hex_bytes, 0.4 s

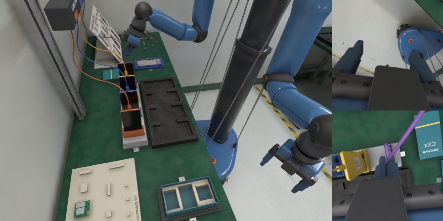R -186 474 796, -45 89 -9, -20 0 98, 5. L 367 531 233, 0 100 0, -60 0 80, 94. Base. Camera 713, 2 73 68, 100 -3 0

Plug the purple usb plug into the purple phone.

800800800800800800FEA800800800800800800000800800800
